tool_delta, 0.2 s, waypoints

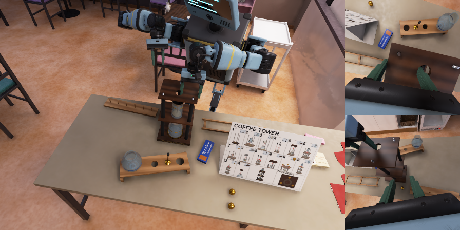R -46 597 905, 8 77 -64, -99 0 -12, 38. L 120 645 723, -4 98 -21, -99 -1 15, 76. Base. Camera 993, 4 74 67, 100 -5 0

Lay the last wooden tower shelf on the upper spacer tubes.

R500500500 L499500503500500500490
